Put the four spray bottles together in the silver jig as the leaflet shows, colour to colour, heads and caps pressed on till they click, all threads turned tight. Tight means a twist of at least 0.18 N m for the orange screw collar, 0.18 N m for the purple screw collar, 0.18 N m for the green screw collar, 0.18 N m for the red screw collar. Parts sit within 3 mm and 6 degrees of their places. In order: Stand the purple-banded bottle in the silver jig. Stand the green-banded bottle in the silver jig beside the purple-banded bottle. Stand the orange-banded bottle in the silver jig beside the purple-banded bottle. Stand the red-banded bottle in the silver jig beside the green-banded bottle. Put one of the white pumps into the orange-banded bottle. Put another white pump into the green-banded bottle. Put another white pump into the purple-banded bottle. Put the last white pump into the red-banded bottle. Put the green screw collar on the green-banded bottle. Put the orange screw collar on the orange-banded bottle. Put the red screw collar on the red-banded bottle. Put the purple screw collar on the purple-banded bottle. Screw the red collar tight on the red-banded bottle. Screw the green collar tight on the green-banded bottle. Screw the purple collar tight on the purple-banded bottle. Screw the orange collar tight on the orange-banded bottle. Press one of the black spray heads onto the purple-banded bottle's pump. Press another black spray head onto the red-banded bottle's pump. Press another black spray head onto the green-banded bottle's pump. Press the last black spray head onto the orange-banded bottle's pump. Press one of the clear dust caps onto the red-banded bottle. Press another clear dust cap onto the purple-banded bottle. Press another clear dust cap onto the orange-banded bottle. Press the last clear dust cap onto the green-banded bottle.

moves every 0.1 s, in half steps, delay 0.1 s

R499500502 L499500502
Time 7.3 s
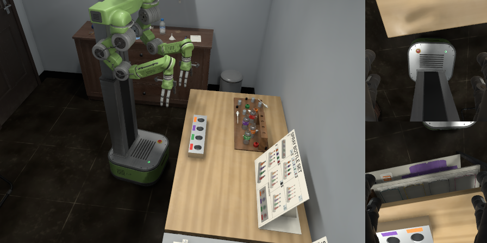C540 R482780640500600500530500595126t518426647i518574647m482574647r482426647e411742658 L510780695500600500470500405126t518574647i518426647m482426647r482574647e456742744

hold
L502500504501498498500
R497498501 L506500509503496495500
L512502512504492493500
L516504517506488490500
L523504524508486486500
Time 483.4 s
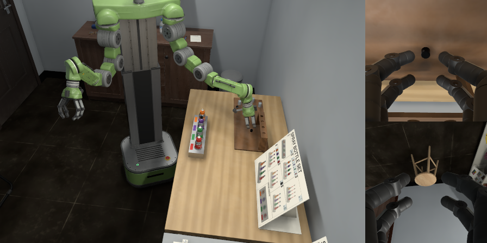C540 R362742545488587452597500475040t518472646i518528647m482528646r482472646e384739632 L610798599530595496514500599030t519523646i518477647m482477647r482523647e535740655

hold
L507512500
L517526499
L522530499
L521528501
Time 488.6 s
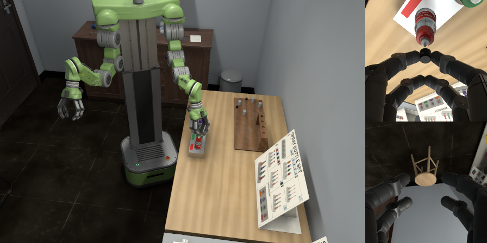C540 R361742545488587452597500475040t518472646i518528647m482528646r482472646e384739632 L529772551520594471582500557011t519512647i518485647m482492646r482505646e501737641

hold
hold
hold
L502498504
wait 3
L502506501504500500500t500491497i500512496m500510496r500490495
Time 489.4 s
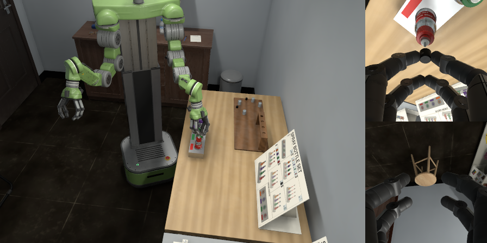C540 R362742545488587452597500475040t518472646i518528647m482528646r482472646e384739632 L529772551519594471583500556011t519512647i518485647m482492646r482505646e502737641

L502516501509500501500t500488495i500517493m500515493r500485492
L502518501508500503500
L502514501t500488495i500518493
L501508503
hold
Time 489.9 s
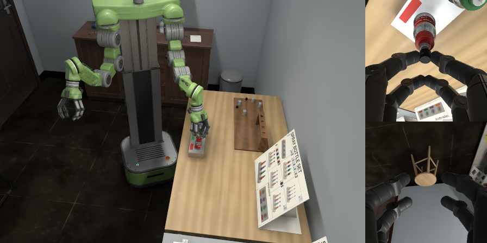C540 R362742545488587452597500475040t518472646i518528647m482528646r482472646e384739632 L530776550518595476583499556010t519512647i518485646m482493646r482504646e502736639

Lt500486493i500521491m500518491r500482490
Lt500488495i500517493m500515493r500485493
hold
hold
L501504503t500487494i500519492m500516492r500483491
L501508503t500484492i500523489m500520489r500479488
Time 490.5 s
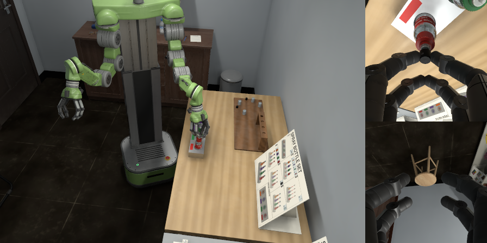C540 R362742545488587452597500475040t518472646i518528647m482528646r482472646e384739632 L530776550518595475583499556010t519511647i518486646m482493646r482504646e502736639

L502512504t500481490i500527486m500524486r500476485
L502514504t500479489i500531483m500527483r500473482
L502516504t500477487i500534481m500531480r500470479
L501518503t500475485i500537478m500533477r500467476
L502520504t500474485i500538477m500535476r500466475
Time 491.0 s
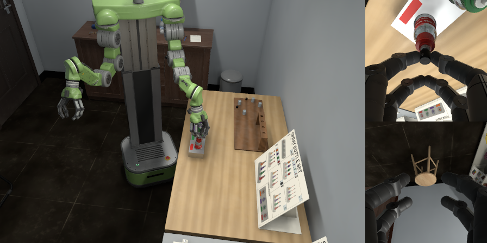C540 R361742546488587451597499475040t518472646i518528647m482528646r482472646e384739632 L529777551518595475583499556009t518510646i518486646m482494645r482503645e502736639

L502520504
L502522504
L502522504
L503514502
L502510504
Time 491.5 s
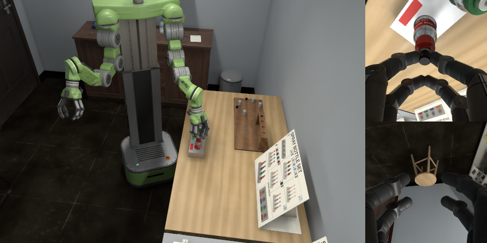C540 R361742546488587451597499475040t518472646i518528647m482528646r482472646e384739632 L529779550518595475583499556009t518510646i518486646m482494645r482503645e502737639

L503500502
L503492502
hold
Lt500477487i500536479m500532479r500468478
L500496504t500483492i500527487m500524487r500476486
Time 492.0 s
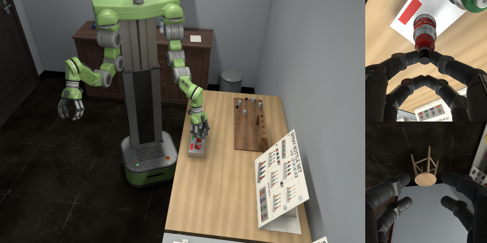C540 R362742545488587452597500475040t518472646i518528647m482528646r482472646e384739632 L530778550518595475583499556009t518510646i518486646m482494645r482503645e502736639

L500498504m500523487r500477486
Lt500488495i500519491m500516492r500484491
Li500519492
Lt500491496i500515494m500513494r500487494
Lt500496498i500505498m500504498r500495498
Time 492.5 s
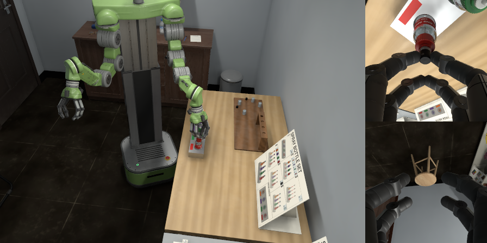C540 R362742545488587452597500475040t518472646i518528647m482528646r482472646e384739632 L530777550518595475583499556011t518512646i518485646m482492646r482504646e502736639

Lt500500499i500499500m500499500r500500499
Lt500501500i500499500m500499500r500501500
Lt500501500i500499500m500499500r500501500
Lt500502500i500498500m500498500r500502500
Lt500506500i500495500m500493500r500507500
Lt500510500i500490500m500488500r500515500
Lt500507500i500493500r500514500
Li500497500m500492500
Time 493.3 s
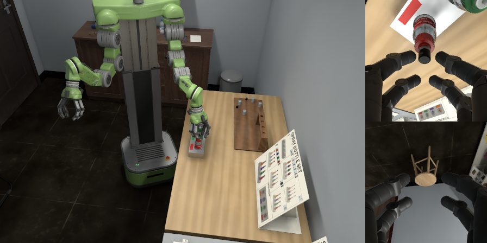C540 R362742545488587452597500475040t518472646i518528647m482528646r482472646e384739632 L530778550518595475583499556030t518522646i518476647m482481646r482517646e502737640

Li500502500r500505501
hold
L501496503
L501482503
L506466506500496500500i500499500r500501500
L532466529499478502500i500499500e510494506
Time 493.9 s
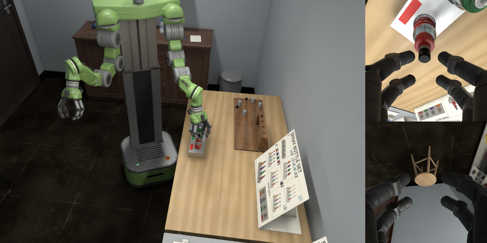C540 R362742545488587452597500475040t518472646i518528647m482528646r482472646e384739632 L530775551518595475583499556029t518522646i518478647m482477646r482522647e502735639

L560478556498460503500m500500501e519508519
L580486573498446503500
L589490581498438503500
L589496584499436506500
L588500585499434506500
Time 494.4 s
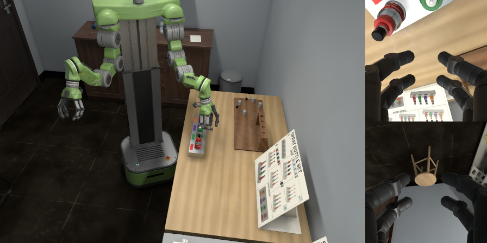C540 R362742546488587452597500475040t518472646i518528647m482528646r482472646e384739632 L548770567525595483550503586030t518522646i518477647m482477647r482523647e509737647

L587502587498434503500
L582504588498436503500
L579506593498436503500
L577508597500436504500
L574510597500436504500
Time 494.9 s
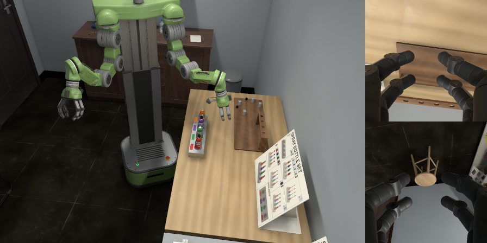C540 R362742545488587452597500475040t518472646i518528647m482528646r482472646e384739632 L569771589527596495497506600030t518522646i518477647m482477647r482523647e515737655

L569512597498436503500
L566518599498438503500e527504533
L563520603498440503500e529506532
L561522603500440504500e530504531
L558522604498440503500e530500531
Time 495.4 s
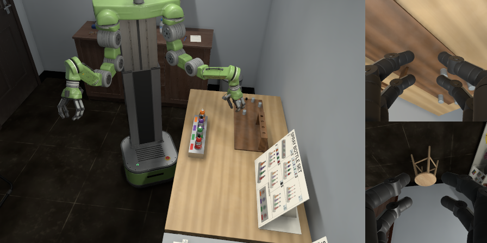C540 R362742545488587452597500475040t518472646i518528647m482528646r482472646e384739632 L588776616522597507442507581030t518522646i518477647m482477647r482523647e523736665

L552524605498440503500
L549526608498440503500
L547530607498442503500
L546532608498444503500
L541534608498444503500
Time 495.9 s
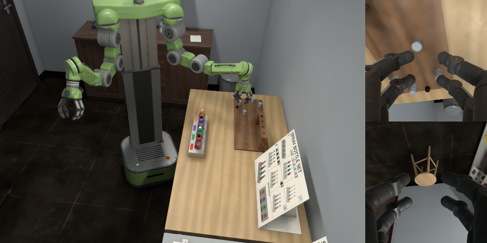C540 R362742546488587451597500475040t518472646i518528647m482528646r482472646e384739632 L604784647509598515405504531030t518522646i518477647m482477647r482523647e533736677

L539534609499444502500
L538536610499446502500
L534534608499448502500
L529530598499454502500
L524526579499462502500
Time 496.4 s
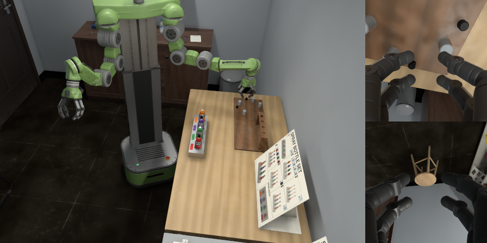C540 R362742546488587451597500475040t518472646i518528647m482528646r482472646e384739632 L614794677498599515402501480030t518522646i518477647m482477647r482523647e542735688

L516518554499474502500
L508508533500484500500e512504512
L502502515e504506505
Le500504500
hold
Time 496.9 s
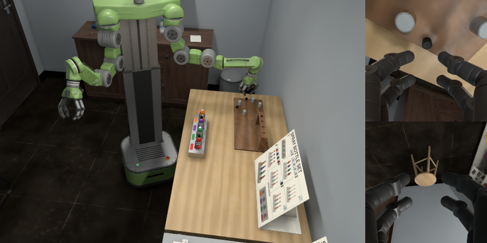C540 R362742546488587451597500475040t518472646i518528647m482528646r482472646e384739631 L618798687494599513407499462030t518522646i518477647m482477647r482523647e545735691

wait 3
L497498501
hold
hold
L498512499
L498526499
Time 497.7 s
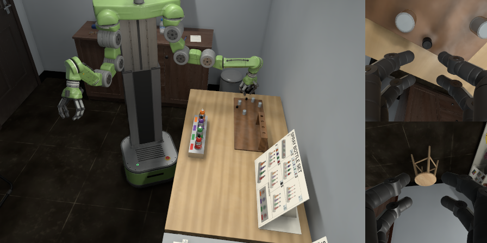C540 R362742546488587451597500475040t518472646i518528647m482528646r482472646e384739631 L617798687494599514407500463030t518522646i518477647m482477647r482523647e545736691

L497532501
L497530501
L497524501
L499516502
hold
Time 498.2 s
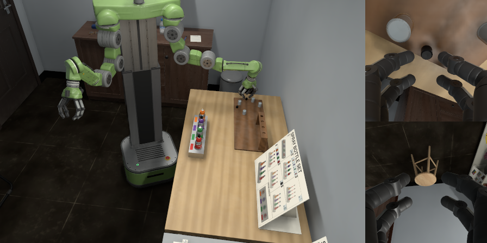C540 R362742546488587451597500475040t518472646i518528647m482528646r482472646e384739631 L617806687494599514407499463030t518522646i518477647m482477647r482523647e545739691

hold
hold
L497500501t500498500i500503500m500504500r500496500
Lt500495500i500505500m500506500r500494500
Li500505500m500506500
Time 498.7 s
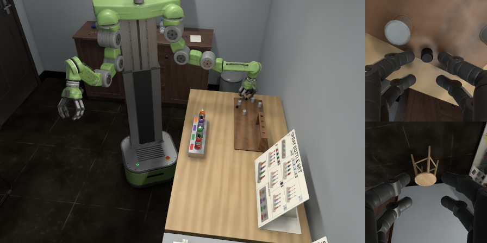C540 R362742546488587451597500475040t518472646i518528647m482528646r482472646e384739631 L617807687494599514407500463026t518520646i518479647m482480647r482520647e545739691

Lt500495500i500505500m500506500r500494500
Lt500495500i500505500m500506500r500494500
Li500505500m500506499r500494499
Lt500495500i500505500m500506499r500494499
Lt500501500i500501500m500506500r500494500
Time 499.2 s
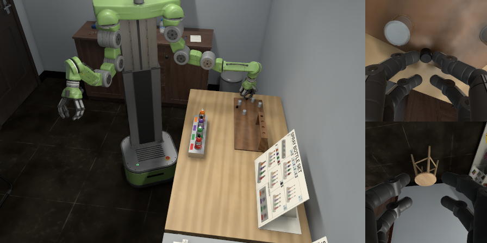C540 R362742546488587451597500475040t518472646i518528647m482528646r482472646e384739631 L617807687494599514407500463013t518514647i518485647m482489647r482512646e545739691

Lt500501500
Lm500505500r500495500
Lt500498499i500503499m500502499r500499499
Lt500494498i500509497m500506497r500494497
Lt500490496i500514494m500511494r500489494
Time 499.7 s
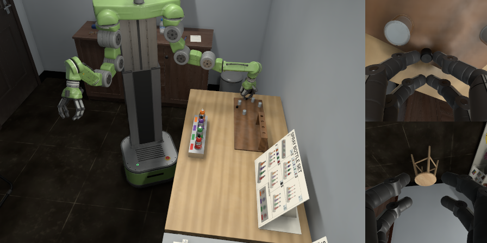C540 R362742546488587451597500475040t518472646i518528647m482528646r482472646e384739631 L617807687494599514407500463013t518514646i518486647m482494646r482507646e545739691

Lt500489496i500516493m500514493r500486493
hold
Li500515494
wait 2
L499482502
L498464499
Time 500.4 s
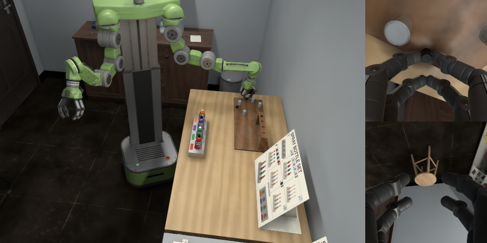C540 R362742546488587451597500475040t518472646i518528647m482528646r482472646e384739631 L617807687494599514407500463011t518513646i518487646m482495645r482506645e545739691

L493448484500506500500
L484442464500518500500
L474448432500536500500
L466460403500550500500
L461466389501556503500
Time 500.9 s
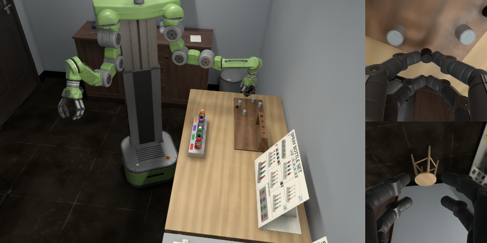C540 R362742546488587451597500475040t518472646i518528647m482528646r482472646e384739631 L614794676498599514402501482011t518513646i518487646m482495645r482506645e540735685

Re500498500 L458466389501558503500e476500455
L456468393501558503500e475502456
L453470393499558502500
L449470393499560502500
L444472397499562502500
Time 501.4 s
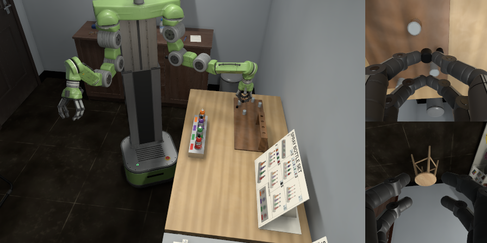C540 R362742545488587451597500475040t518472646i518528647m482528646r482472646e384739632 L602785645505599514407500536011t518513646i518487646m482495645r482506645e532735673

L441472398499562502500
L437474400500560500500
L433478402500560500500
L430480405501562503500
L427480408501562503500
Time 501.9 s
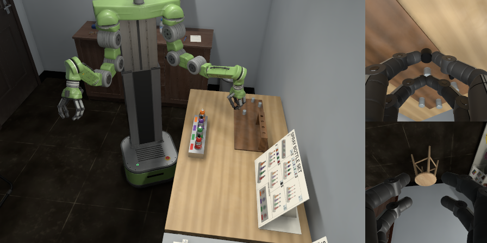C540 R362742545488587452597500475040t518472646i518528647m482528646r482472646e384739632 L585779617513599510442499582011t518513646i518487646m482495645r482506645e524734663

L424482410499562502500
L419484415499564502500
L415484417499564502500
L411486419499562502500
L409490423499562502500
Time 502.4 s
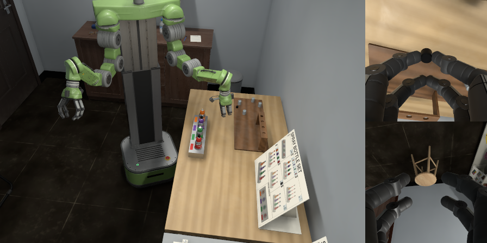C540 R362742545488587452597500475040t518472646i518528647m482528646r482472646e384739632 L563774592515599502499498600011t518513646i518487646m482495645r482506645e515733654

L409494427499560502500
L410492433499558502500
L422494444500552500500
L439494455500540500500
L458496469499528502500
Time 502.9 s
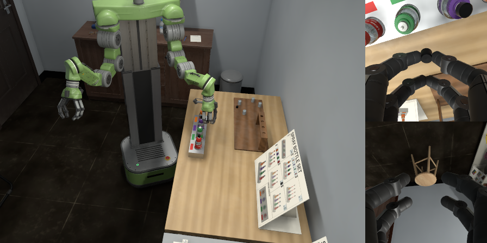C540 R362742545488587452597500475040t518472646i518528647m482528646r482472646e384739632 L540773574515599495550497586011t518513646i518487646m482495645r482506645e507733646

L474498484499518502500
L489498495
L497498501
hold
hold
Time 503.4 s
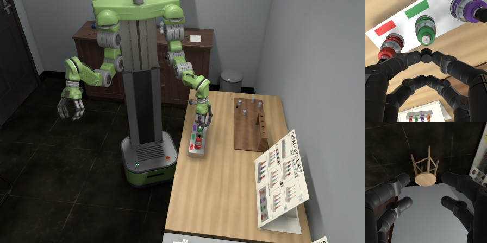C540 R362742545488587452597500475040t518472646i518528647m482528646r482472646e384739632 L535772570513599493559497580011t518513646i518487646m482495645r482506645e505732645

hold
hold
L502500504
hold
L502498504
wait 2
L496506507t500487494i500518493m500516492r500484492
L491514511t500480489i500528485m500526484r500474484
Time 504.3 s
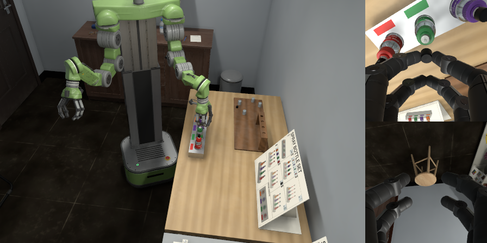C540 R362742545488587452597500475040t518472646i518528647m482528646r482472646e384739632 L535773570513599493559498581010t518513646i518487646m482495645r482506645e505733646

L489518510t500476487i500533481m500530480r500469480
L493518507
Lm500530480
L501504503
hold
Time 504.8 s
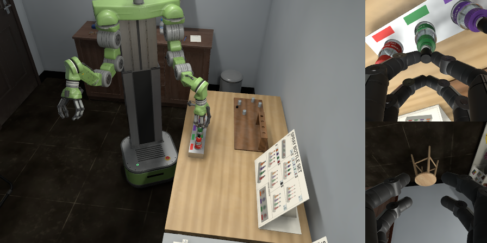C540 R362742546488587452597500475040t518472646i518528647m482528646r482472646e384739632 L533776571513599493559498580009t518512645i518487646m482496645r482505645e504735647

hold
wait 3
L502504504t500476487i500536479m500532478r500468479
L502508504t500475486i500537477m500533476r500467477
L502510504m500534476
L502512504
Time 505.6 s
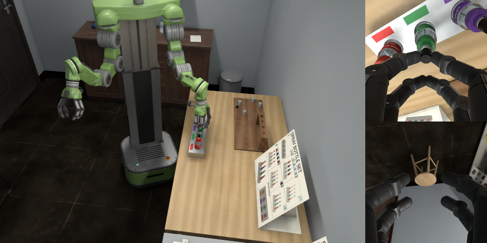C540 R361742545488587451597500475040t518472646i518528647m482528646r482472646e384739632 L533777571513599493559498581009t518512645i518487646m482496645r482505645e504736647

L502514504
L502516504
L501520503
L501522503
L502522504
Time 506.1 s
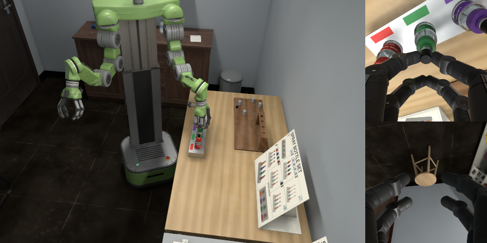C540 R361742546488587451597499475040t518472646i518528647m482528646r482472646e384739632 L533779571513599493559498581009t518512645i518487646m482496645r482505645e504737647

L502516504
hold
L502508504
L502500504
L502492504
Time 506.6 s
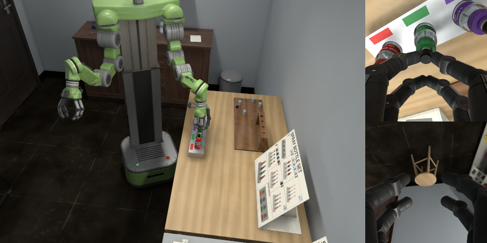C540 R361742546488587451597499475040t518472646i518528647m482528646r482472646e384739632 L533779571513599493559498581009t518512645i518487646m482496645r482505645e504737647

hold
L500494504
hold
hold
hold
